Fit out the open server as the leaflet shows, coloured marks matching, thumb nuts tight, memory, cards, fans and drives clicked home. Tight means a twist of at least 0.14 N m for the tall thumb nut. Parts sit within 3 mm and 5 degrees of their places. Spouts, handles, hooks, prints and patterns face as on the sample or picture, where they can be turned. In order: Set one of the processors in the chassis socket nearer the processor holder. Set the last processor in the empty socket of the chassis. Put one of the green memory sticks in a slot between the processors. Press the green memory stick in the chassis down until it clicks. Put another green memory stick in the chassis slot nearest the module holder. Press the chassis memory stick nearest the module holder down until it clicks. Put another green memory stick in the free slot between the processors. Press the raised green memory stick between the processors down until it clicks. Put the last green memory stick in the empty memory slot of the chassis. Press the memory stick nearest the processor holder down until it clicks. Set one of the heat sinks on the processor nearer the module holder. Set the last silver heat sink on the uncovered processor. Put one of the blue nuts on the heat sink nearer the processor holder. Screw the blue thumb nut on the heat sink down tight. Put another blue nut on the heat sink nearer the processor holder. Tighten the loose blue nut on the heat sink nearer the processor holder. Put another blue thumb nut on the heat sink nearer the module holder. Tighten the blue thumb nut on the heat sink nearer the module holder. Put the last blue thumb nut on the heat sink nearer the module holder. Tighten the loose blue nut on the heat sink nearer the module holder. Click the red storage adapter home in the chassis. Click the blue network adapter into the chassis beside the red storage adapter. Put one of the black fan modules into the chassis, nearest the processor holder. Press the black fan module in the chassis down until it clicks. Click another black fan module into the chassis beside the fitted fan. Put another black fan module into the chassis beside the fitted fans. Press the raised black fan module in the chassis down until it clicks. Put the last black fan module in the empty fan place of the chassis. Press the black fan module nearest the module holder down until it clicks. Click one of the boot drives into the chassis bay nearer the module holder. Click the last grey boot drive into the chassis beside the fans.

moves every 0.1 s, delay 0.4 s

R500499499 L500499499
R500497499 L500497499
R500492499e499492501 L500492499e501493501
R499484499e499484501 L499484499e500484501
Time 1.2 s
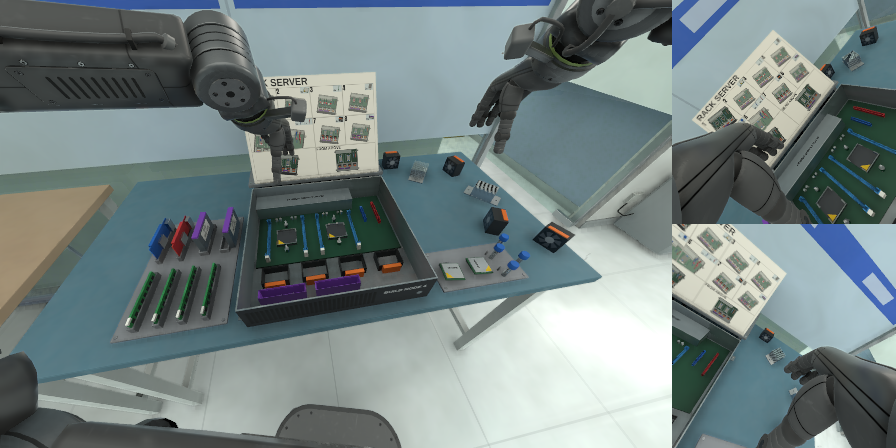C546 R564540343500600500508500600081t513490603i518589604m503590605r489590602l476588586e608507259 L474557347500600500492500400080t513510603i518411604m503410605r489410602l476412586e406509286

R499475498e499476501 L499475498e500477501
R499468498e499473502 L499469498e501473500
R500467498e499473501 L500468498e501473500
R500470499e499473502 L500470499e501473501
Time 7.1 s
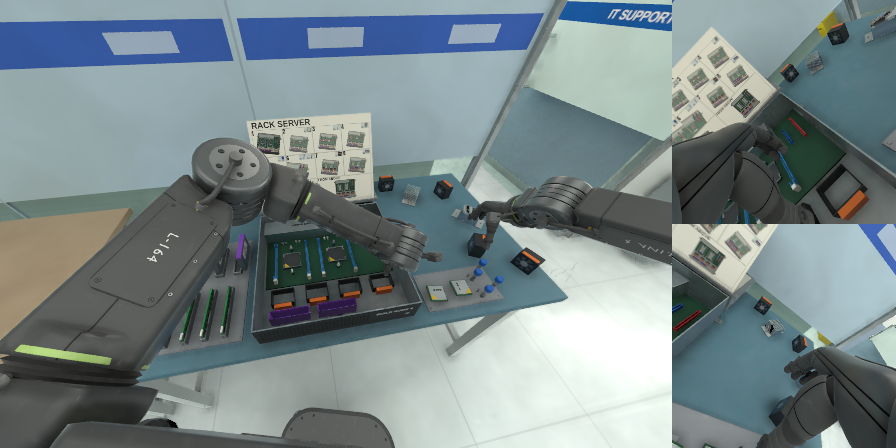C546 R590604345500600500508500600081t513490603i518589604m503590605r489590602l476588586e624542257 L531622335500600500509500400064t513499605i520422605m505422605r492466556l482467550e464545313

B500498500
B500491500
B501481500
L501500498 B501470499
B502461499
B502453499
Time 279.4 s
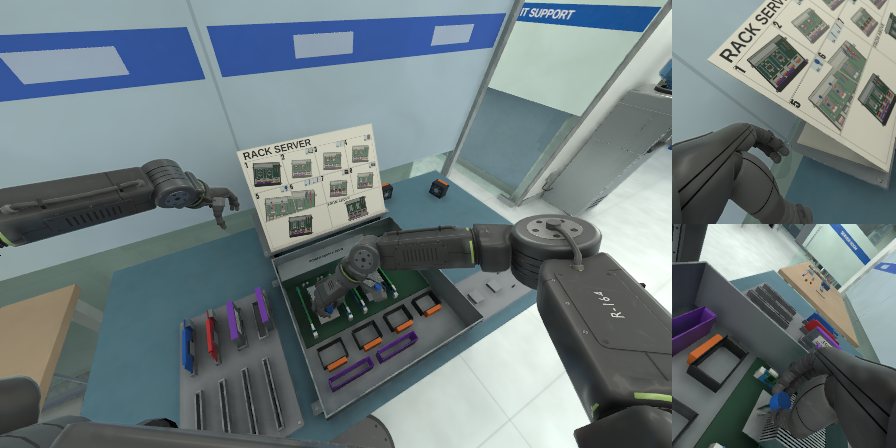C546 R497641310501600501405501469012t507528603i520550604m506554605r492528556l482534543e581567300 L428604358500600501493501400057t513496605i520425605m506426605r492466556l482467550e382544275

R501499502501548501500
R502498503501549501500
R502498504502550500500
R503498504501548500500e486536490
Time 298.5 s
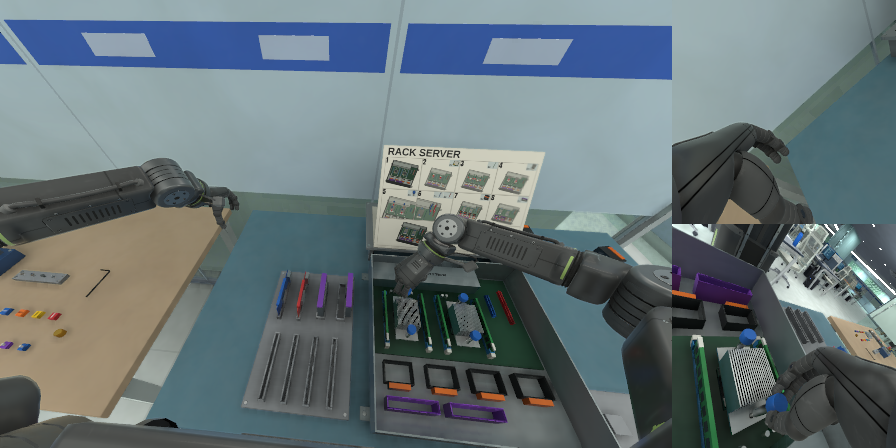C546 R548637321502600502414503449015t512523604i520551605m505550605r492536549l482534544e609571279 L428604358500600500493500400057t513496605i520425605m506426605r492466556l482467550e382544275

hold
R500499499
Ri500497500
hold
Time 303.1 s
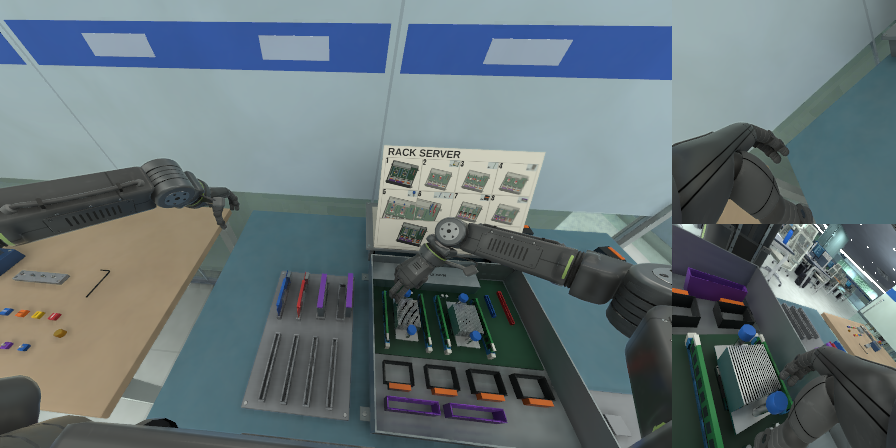C546 R548640322499600500412499453061t513503605i520576605m506576605r492534555l482533550e609570279 L428604358500600500493500400057t513496605i520425605m506426605r492466556l482467550e382544275

R498500498
R488500493500501499500
R479500487
R481500485
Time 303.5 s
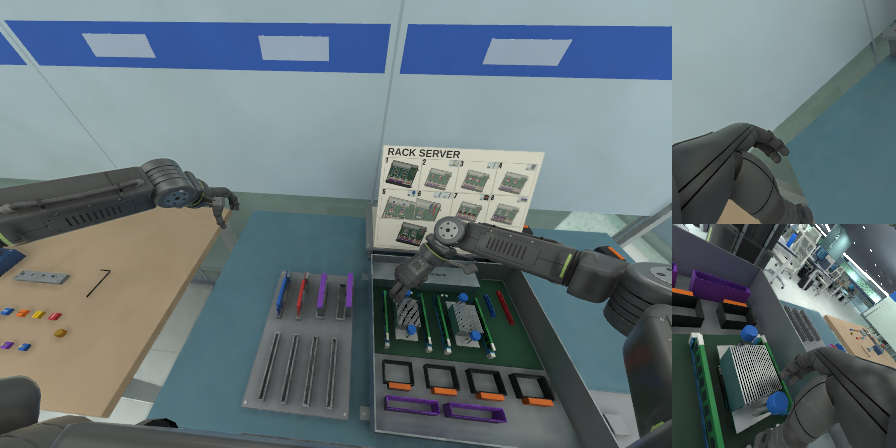C546 R548640322499600500413499451061t513503605i520576605m506576605r492534555l482533550e609570280 L428604358500600500493500400057t513496605i520425605m506426605r492466556l482467550e382544275

R488499485
R494499487t500502500e502497499
R494499488t501506500
R492499491t502509501
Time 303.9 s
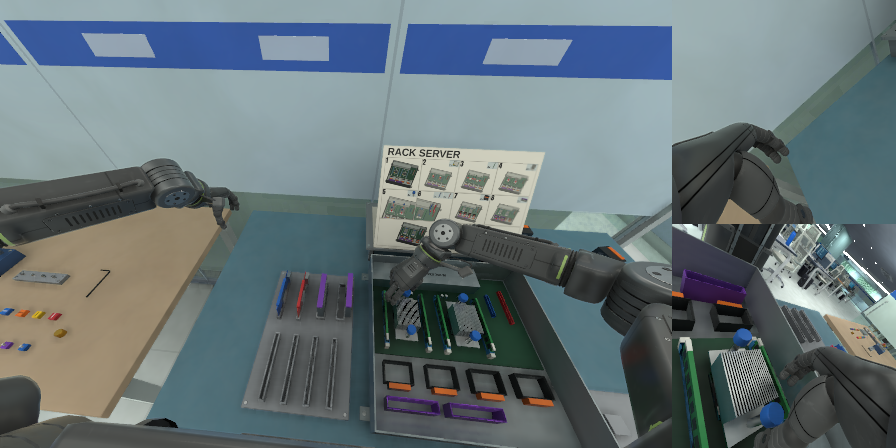C546 R544640320500600500412500452061t513503605i520576605m506576605r492534555l482533550e608570280 L428604358500600500493500400057t513496605i520425605m506426605r492466556l482467550e382544275

R489499494t500511501
R488499500t497512500
R489500505t495512500
R492500509t492509500
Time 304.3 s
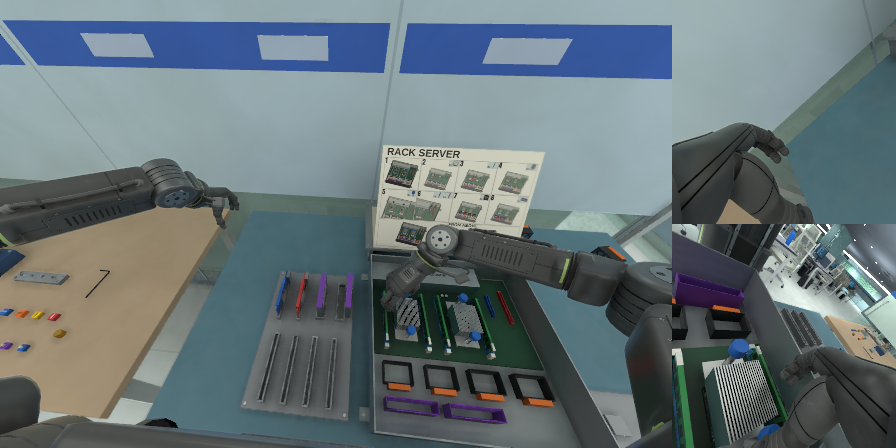C546 R541640316500600500412500452068t514496604i520576605m506576605r492534555l482533550e608570280 L427604358500600500493500400057t513496605i520425605m506426605r492466556l482467550e381544275

R497500511t490505500
R502500511t490500500
R506500510t493496500
R509500506t496494500
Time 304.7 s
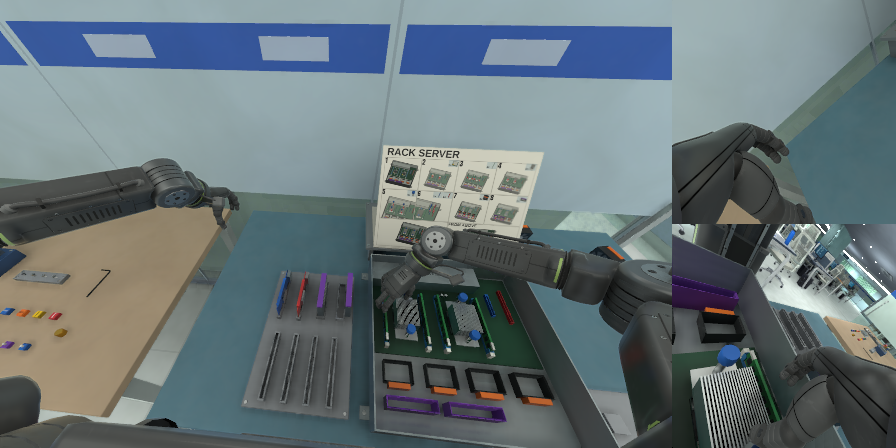C546 R538640316500600500412500452056t519507604i520576605m506576605r492534555l482533550e607570282 L428604359500600501493501400057t513496605i520425605m506426605r492466556l482467550e382544276

R511499502500500500500t499494500
R510499498t501494500
R509499494t504494500
R506500490t506495500
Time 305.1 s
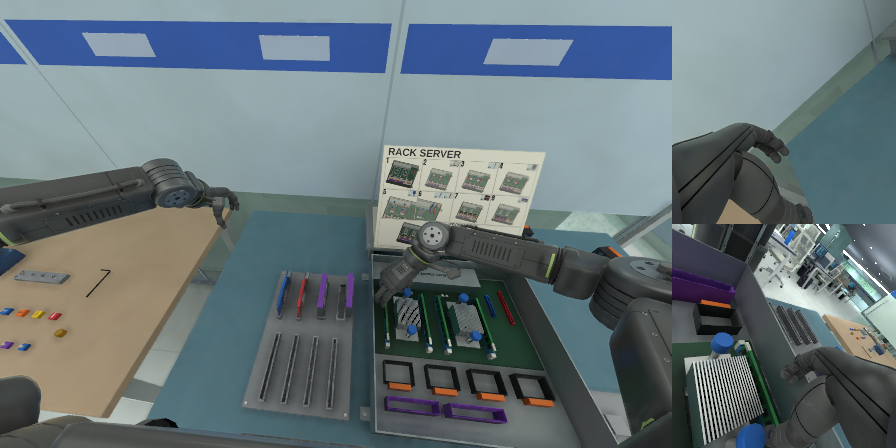C546 R539640319500600500412500452053t508510604i520576605m506576605r492534555l482533550e606571283 L428604358500600500493500400057t513496605i520425605m506426605r492466556l482467550e382544275

R504500488t508496500
R500500487t510499501
R496500487t512502501
R492500489t513505501
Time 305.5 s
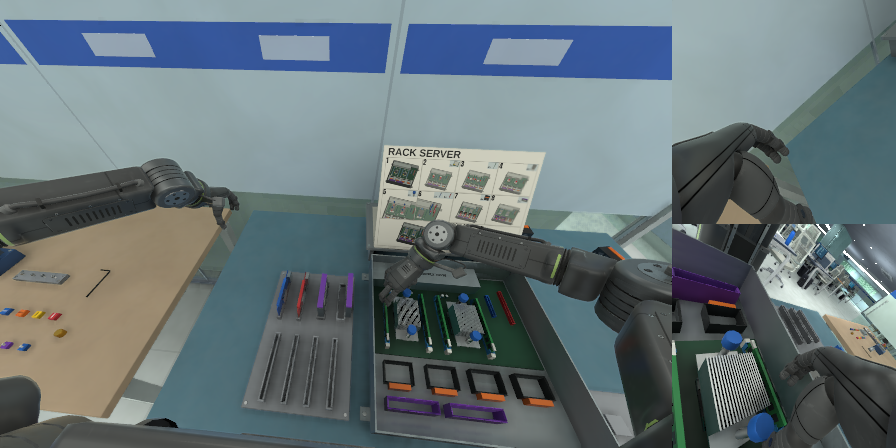C546 R542640319500600500412500452060t505503604i520576605m506576605r492534555l482533550e607570282 L428604358500600500493500400057t513496605i520425605m506426605r492466556l482467550e382544275

R489499491t512509501
R487499497t505511501
R489499503t499509501
R493500509t496506500
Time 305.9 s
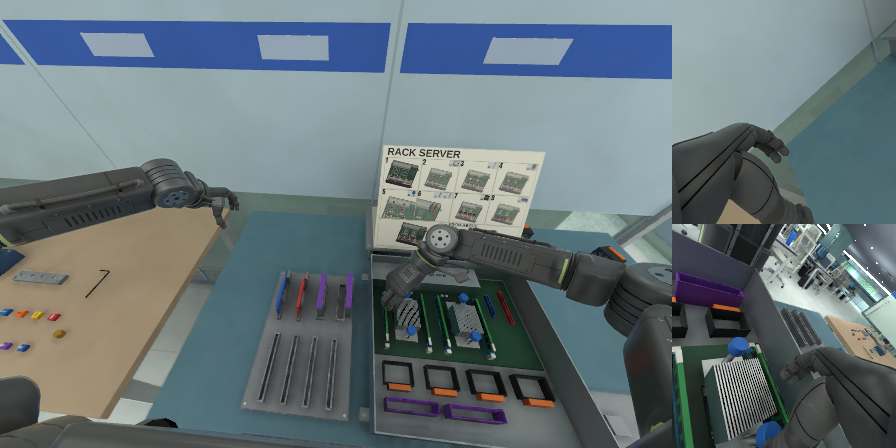C546 R542640316500600500412500452069t511494603i520576605m506576605r492534555l482533550e608570279 L427604358500600500493500400057t513496605i520425605m506426605r492466556l482467550e381544274

R498500511e492499509
R502500511t493499500
R506501510t491495500
R509501508t489491500
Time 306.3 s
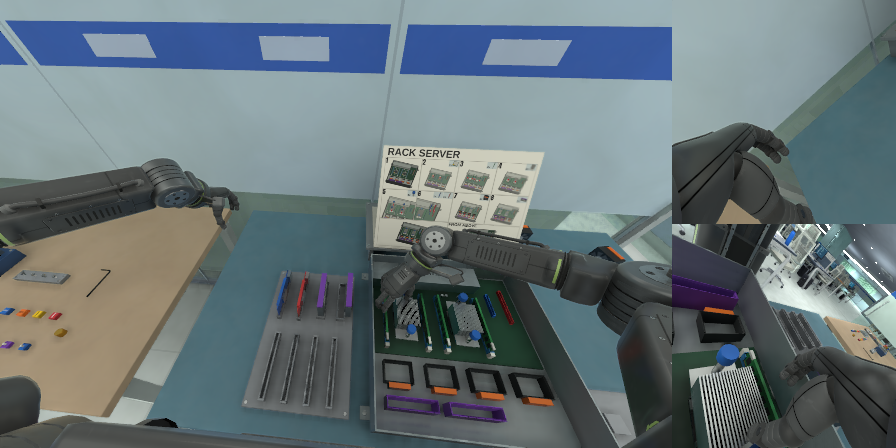C546 R538640316500600500412500452058t522506605i520576605m506576605r492534555l482533550e608571281 L428604358500600501493501400057t513496605i520425605m506426605r492466556l482467550e382544275

R512501505t488486500
R513501500t490482500
R513501495t496481499
R509500490t501486499
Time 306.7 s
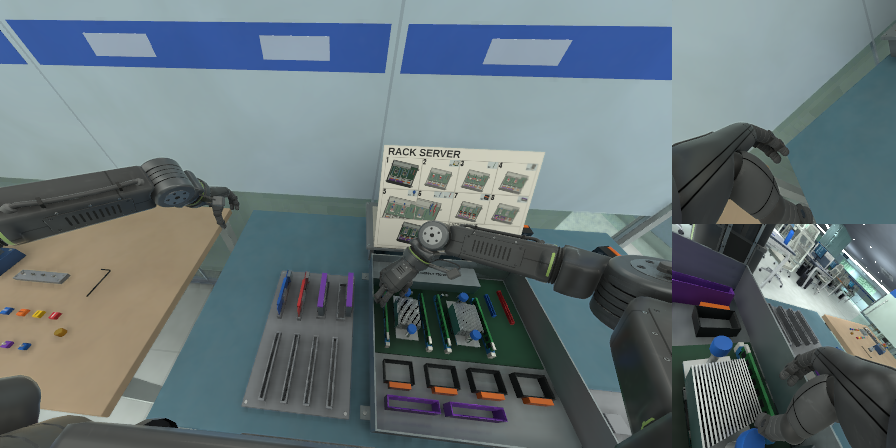C546 R539639319500600500412500452047t519516604i520576605m506576605r492534555l482533550e606570284 L428604359500600501493501400057t513496605i520425605m506426605r492466556l482467550e382544276

R503499487t503493499
R498499488t505502500
R495499490t505507501
R492500493t505509501
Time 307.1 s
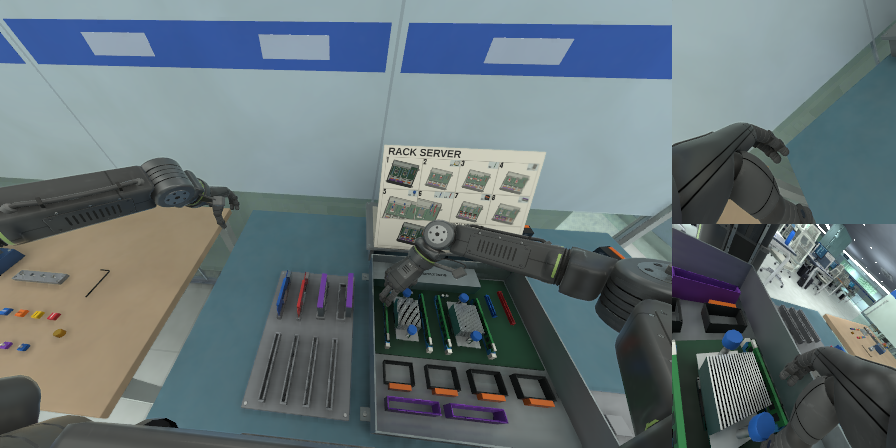C546 R542640319500600500412500452064t506499604i520576605m506576605r492534555l482533550e607570282 L428604358500600500493500400057t513496605i520425605m506426605r492466556l482467550e382544275

R489499494t504511501
R488499498t501513501
R488499503t496512501
R491500508t493510500
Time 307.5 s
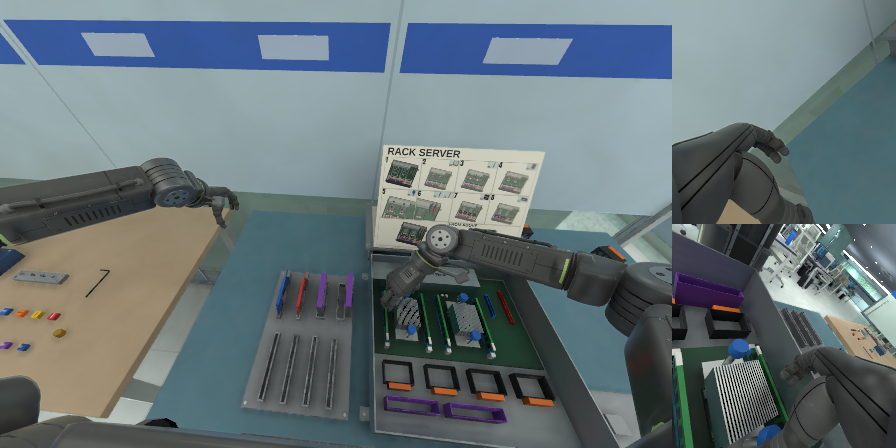C546 R542640316500600500412500452070t511494603i520576605m506576605r492534555l482533550e608570280 L428604358500600500493500400057t513496605i520425605m506426605r492466556l482467550e381544275

R496500512t491507500
R501500512t489502500
R506500510t491497500
R509500506t494493500
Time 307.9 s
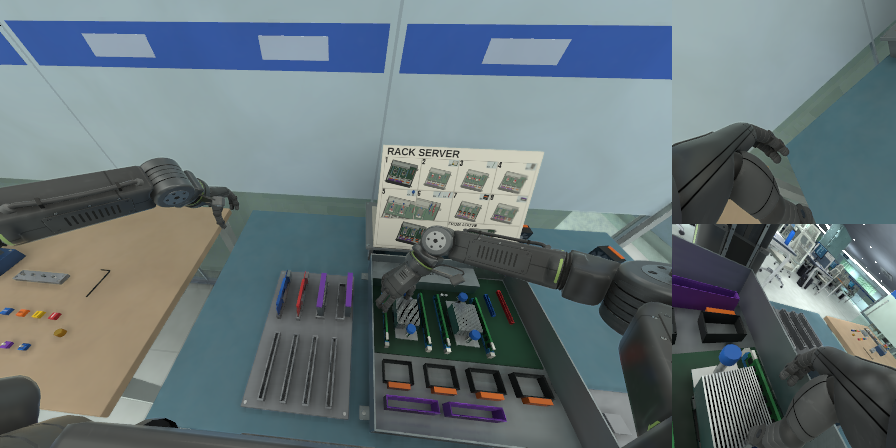C546 R538640316500600500412500452058t521505605i520576605m506576605r492534555l482533550e608570282 L428604359500600501493501400057t513496605i520425605m506426605r492466556l482467550e382544275

R511500502t498492500
R510500498t500492500e503496498
R509500494t503493500
R507500491t505493500
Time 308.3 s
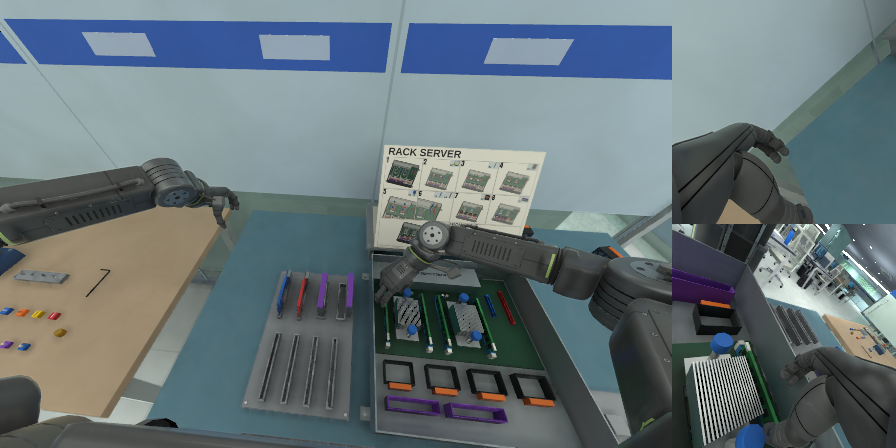C546 R539640319500600500412500452052t509511604i520576605m506576605r492534555l482533550e606571283 L428604358500600500493500400057t513496605i520425605m506426605r492466556l482467550e382544275

R504499488t508495500
R500499487t510498500
R496499487t511502501
R491499489t512505501
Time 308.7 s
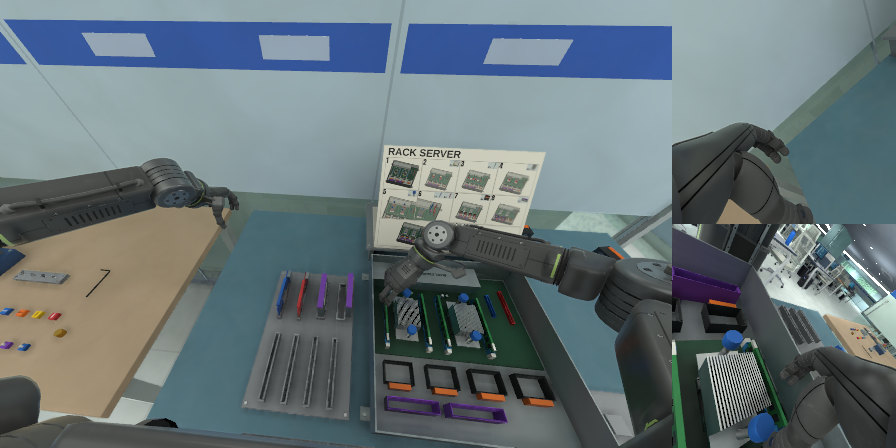C546 R542640319500600500412500452060t504503604i520576605m506576605r492534555l482533550e607570282 L428604358500600500493500400057t513496605i520425605m506426605r492466556l482467550e382544275

R488499493t509508501
R488499499t503509500
R490500505t498508500
R494500509
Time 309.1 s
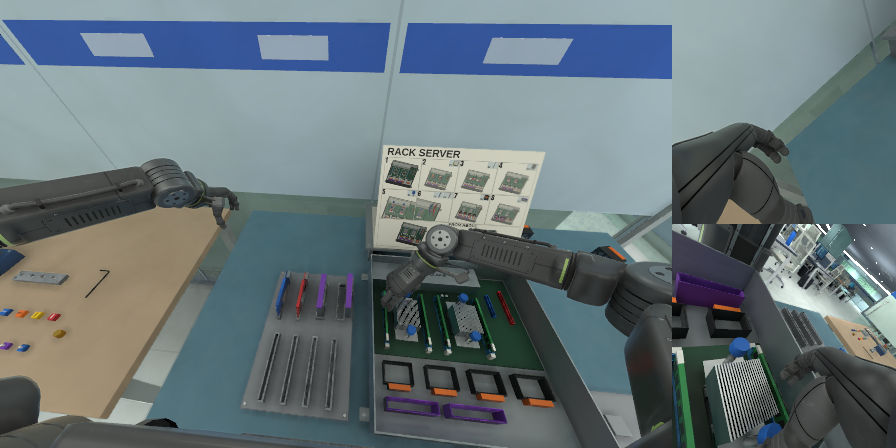C546 R542640316500600500412500452069t513495604i520576605m506576605r492534555l482533550e608570280 L427604358500600500493500400057t513496605i520425605m506426605r492466556l482467550e381544274

R497500510
R498500508t492499501
Rt490495501
Rt488492501
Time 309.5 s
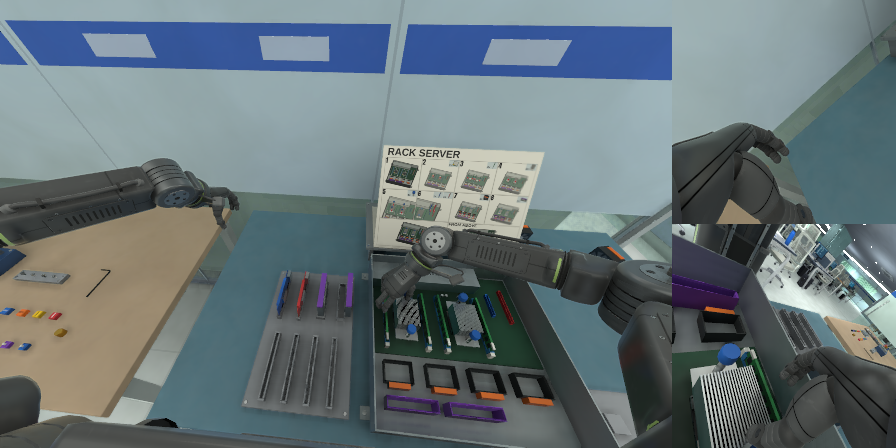C546 R539640316500600500412500452058t523505604i520576605m506576605r492534555l482533550e608570282 L428604359500600501493501400057t513496605i520425605m506426605r492466556l482467550e382544275

Rt486490500
Rt487489499
Rt491489498
R503500500t496491498
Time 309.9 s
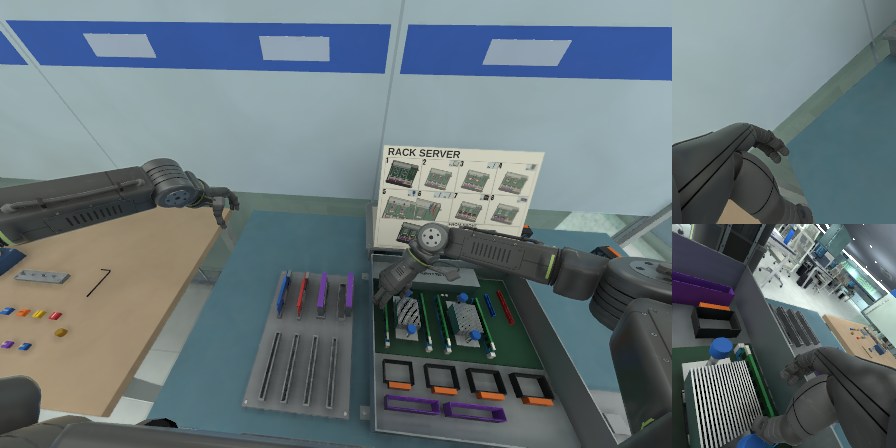C546 R538640318500600500412500453052t520512605i520576605m506576605r492534555l482533550e606571283 L428604359500600500493500400057t513496605i520425605m506426605r492466556l482467550e382544276

R504499502t500494499
R506499504t503497500
R508499504t505499500
R510500502t505501500
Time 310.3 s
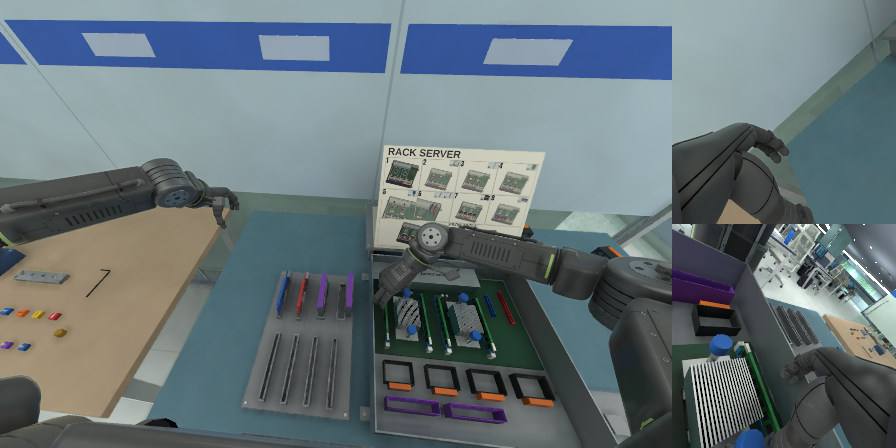C546 R538640318500600500412500452061t505502604i520576605m506576605r492534555l482533550e606571283 L428604358500600500493500400057t513496605i520425605m506426605r492466556l482467550e382544275

R510500498t505502501
R509500494t505502501
R506500490t505503501
R502500488t505504501
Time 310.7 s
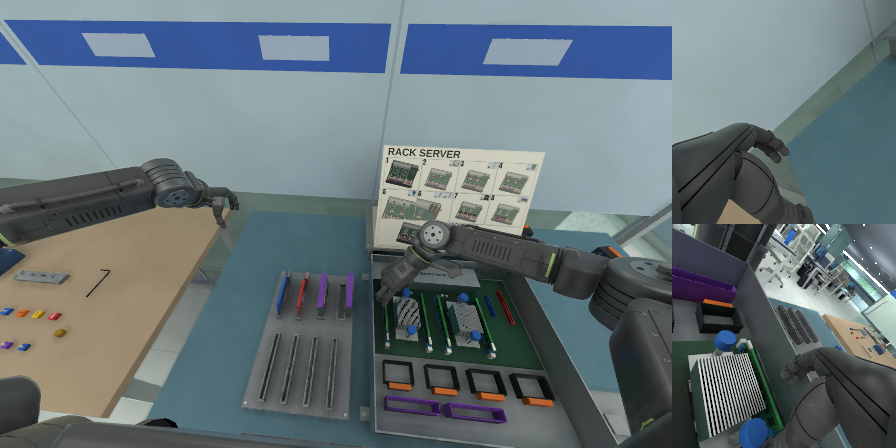C546 R540640320500600500412500452065t508499603i520576605m506576605r492534555l482533550e606571283 L428604358500600500493500400057t513496605i520425605m506426605r492466556l482467550e382544275

R498500487t506505501
R494499488t506507501
R491499490t505510501
R489499495t502511501
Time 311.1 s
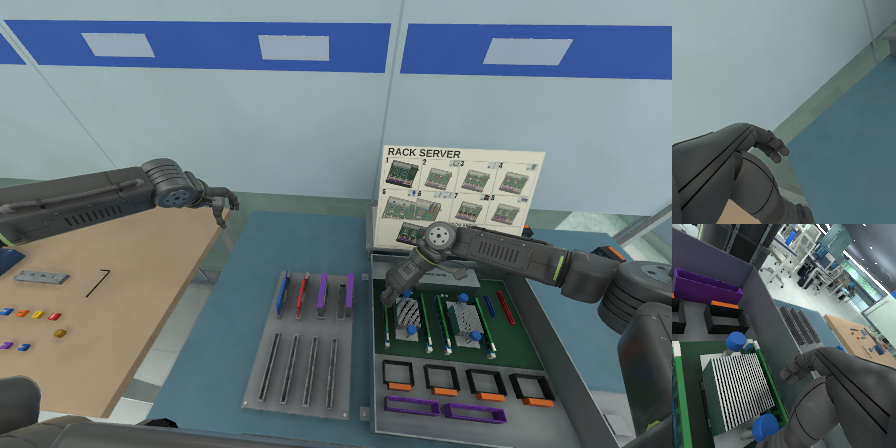C546 R542640318500600500412500452065t509498604i520576605m506576605r492534555l482533550e607571281 L428604358500600500493500400057t513496605i520425605m506426605r492466556l482467550e382544275

R488500500t498511500
R490500505t496509500e491499510
R493500509t493507500
R497500511t491503500
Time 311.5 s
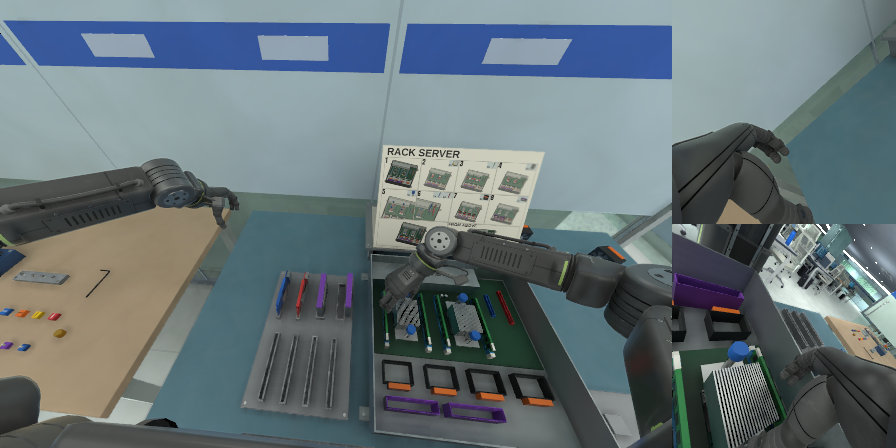C546 R541640315500600500412500452065t518498604i520576605m506576605r492534555l482533550e608571280 L427604358500600501493501400057t513496605i520425605m506426605r492466556l482467550e381544275

R501500511t490498500
R506500510t491494500
R509500507t494491500
R511500503t497489500
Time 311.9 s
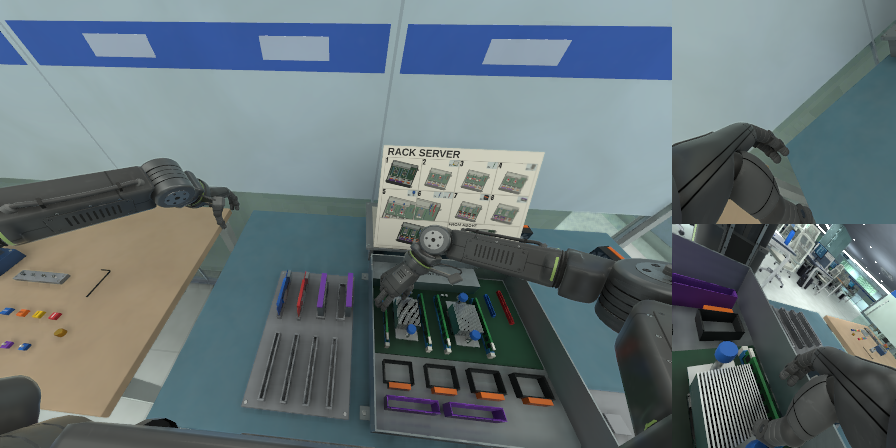C546 R538640317500600500412500452052t519511604i520576605m506576605r492534555l482533550e607570282 L428604359500600501493501400057t513496605i520425605m506426605r492466556l482467550e382544275

R511500498t500488500
R510499494t503491500
R507499490t505493500
R503499488t507497500
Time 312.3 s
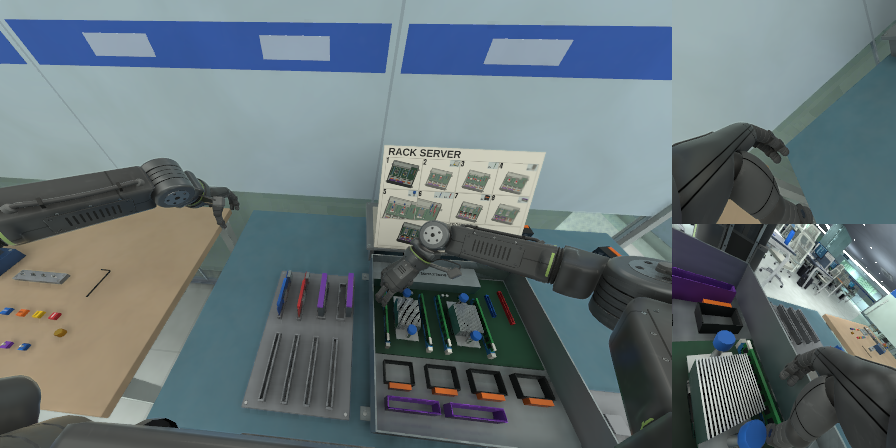C546 R540640320500600500412500452053t508511604i520576605m506576605r492534555l482533550e606571283 L428604358500600500493500400057t513496605i520425605m506426605r492466556l482467550e382544275

R498500488t507501500
R495500489t508504501
R491499491t507506501
R489499494t504509501
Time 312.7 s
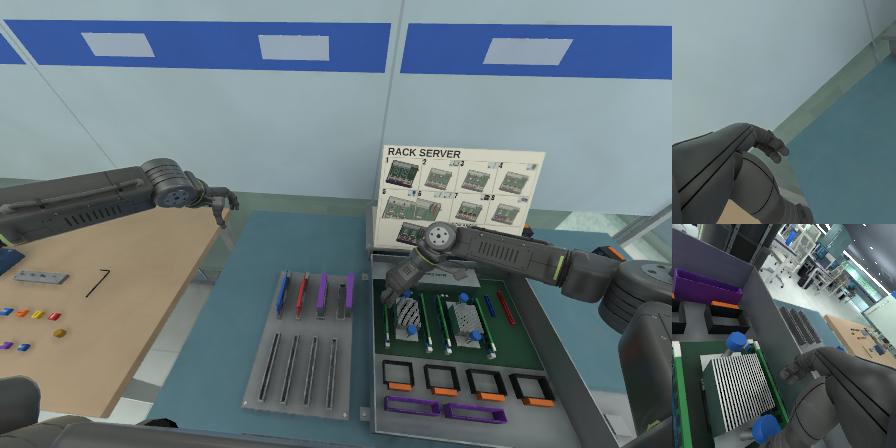C546 R542640318500600500412500452066t507497604i520576605m506576605r492534555l482533550e607570281 L428604358500600500493500400057t513496605i520425605m506426605r492466556l482467550e382544275

R488499500t500510500
R489500505t497510500
R492500509t494509500
R496500511
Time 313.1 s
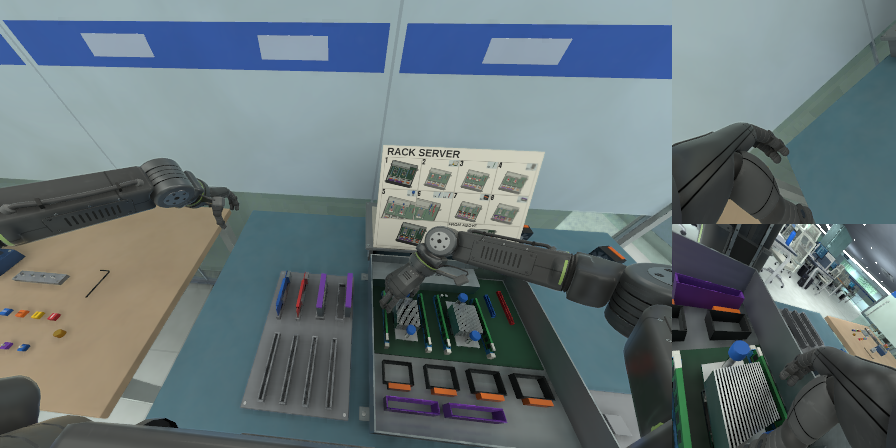C546 R541640315500600500412500452068t517496604i520576605m506576605r492534555l482533550e608570280 L427604358500600500493500400057t513496605i520425605m506426605r492466556l482467550e381544275

R501500512
R505500511t488498501
R509500508t486493500
R511501505t485488500
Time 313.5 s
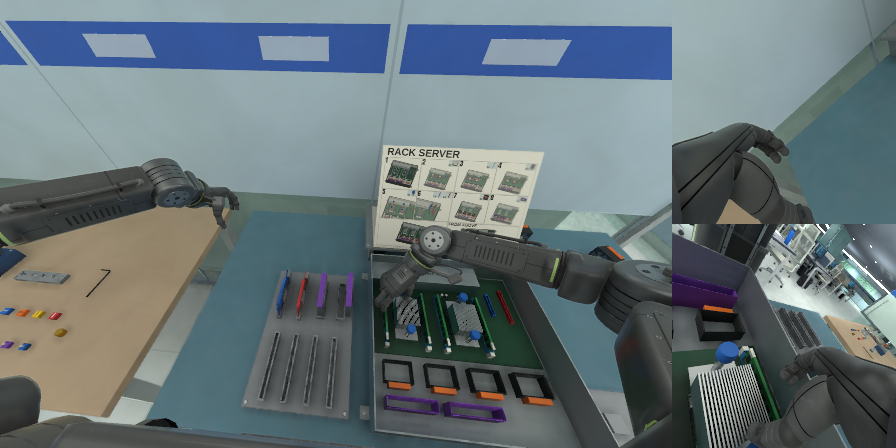C546 R538640317500600500412500453056t523507604i520576605m506576605r492534555l482533550e607571282 L428604359500600501493501400057t513496605i520425605m506426605r492466556l482467550e382544276

R512502501t486483499
R512502497t493480499
Rt500485499
Rt504492500
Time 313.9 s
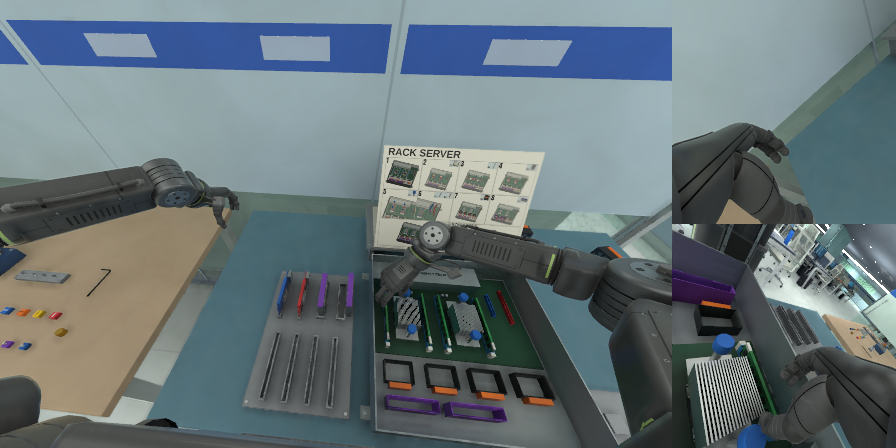C546 R539640320500600500412500452045t515518604i520576605m506576605r492534555l482533550e606571283 L428604359500600501493501400057t513496605i520425605m506426605r492466556l482467550e382544276

Rt507502501
Rt507505501
Rt505506501
R502499499t504502501i500497500m500497501
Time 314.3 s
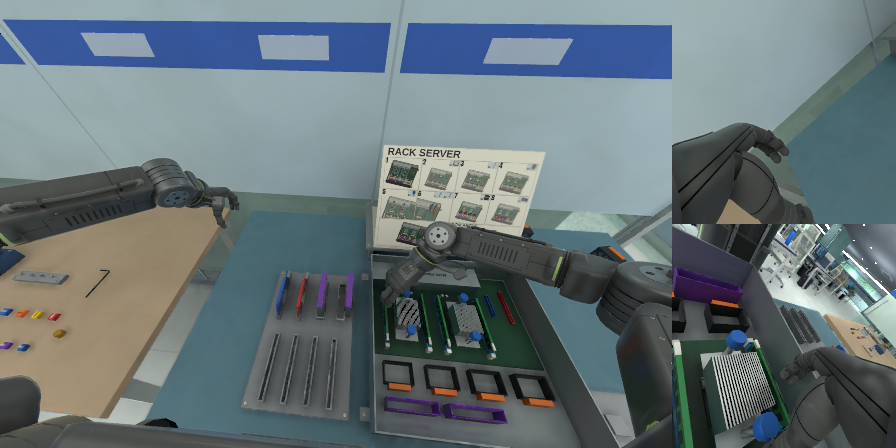C546 R542641319500600500412500452065t504498603i520576605m506576605r492534555l482533550e607571281 L428604358500600500493500400057t513496605i520425605m506426605r492466556l482467550e381544275

R509499502i500495500m500495501e501497500
R516500505m500495500e502497499
R518500507i500495500m500495500e501497500
R515500506t500503500i500499500m500499499
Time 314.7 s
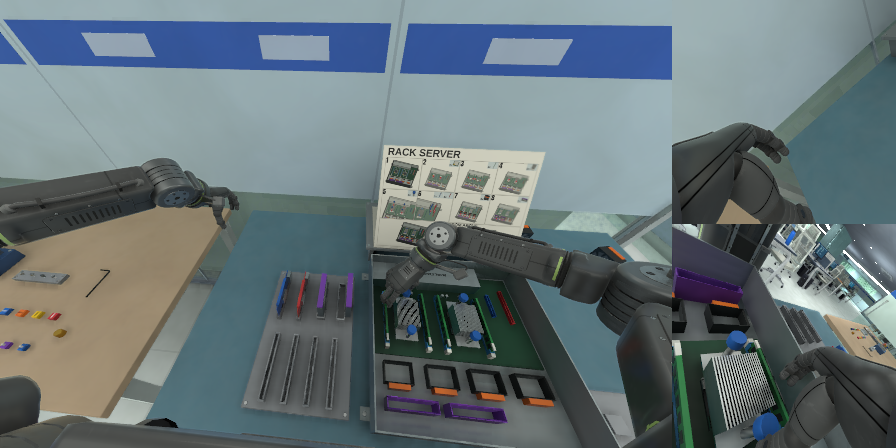C546 R542640319500600500412500452064t510499604i520576605m506576605r492534555l482533550e607571281 L428604358500600500493500400057t513496605i520425605m506426605r492466556l482467550e382544275

Rt500508500i500497500m500497499r500500498l500500499
R504500501t500504500m500498500r500499500l500500501
Rt500504500r500500501l500500501
Rt500504500
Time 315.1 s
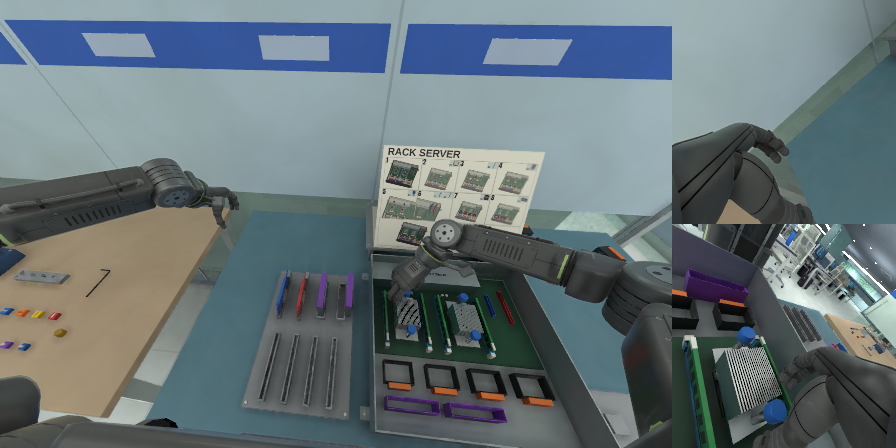C546 R547641321500600500412500452057t513500605i520570605m506569605r492534555l482533550e608570281 L428604358500600501493501400057t513496605i520425605m506426605r492466556l482467550e382544275

R500499499
Rt500504500i500497500m500497500
Rt500505500i500495500m500495500
Ri500495500m500495500
Rt500505500i500495500m500495500
